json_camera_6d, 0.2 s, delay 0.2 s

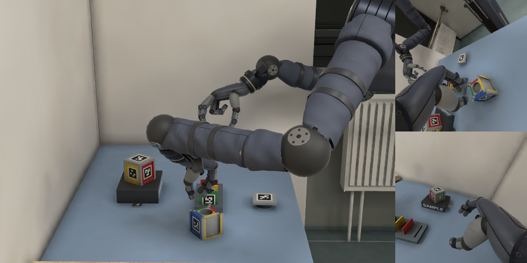R 56 -24 1744, -24 96 -10, -97 -23 8, 63, tips 15 8 124, 23 86 125, 6 86 125, -10 40 66, -21 39 60. L 0 142 1422, -12 82 56, -81 25 -54, 14, tips 15 -32 124, 24 -61 125, 7 -61 125, -10 -40 66, -21 -39 60. Camera 718, -1 -94 -34
{"right": {"position": [0.056, -0.024, 1.744], "rotation": [-0.054, -0.120, -0.991, -0.969, -0.234, 0.082], "gripper": 0.063, "thumb": [0.015, 0.008, 0.124], "index": [0.023, 0.086, 0.125], "middle": [0.006, 0.086, 0.125], "ring": [-0.010, 0.040, 0.066], "little": [-0.021, 0.039, 0.060]}, "left": {"position": [0.000, 0.142, 1.422], "rotation": [0.580, 0.515, -0.631, -0.806, 0.252, -0.535], "gripper": 0.014, "thumb": [0.015, -0.032, 0.124], "index": [0.024, -0.061, 0.125], "middle": [0.007, -0.061, 0.125], "ring": [-0.010, -0.040, 0.066], "little": [-0.021, -0.039, 0.060]}}

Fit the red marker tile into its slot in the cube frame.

{"right": {"position": [0.056, -0.024, 1.745], "rotation": [-0.056, -0.120, -0.991, -0.968, -0.235, 0.084], "gripper": 0.063, "thumb": [0.016, 0.008, 0.125], "index": [0.023, 0.086, 0.125], "middle": [0.006, 0.086, 0.125], "ring": [-0.010, 0.040, 0.066], "little": [-0.021, 0.039, 0.060]}, "left": {"position": [0.016, 0.100, 1.511], "rotation": [0.883, 0.314, -0.349, -0.446, 0.331, -0.832], "gripper": 0.014, "thumb": [0.015, -0.032, 0.124], "index": [0.024, -0.060, 0.126], "middle": [0.007, -0.062, 0.125], "ring": [-0.010, -0.040, 0.066], "little": [-0.021, -0.039, 0.060]}}
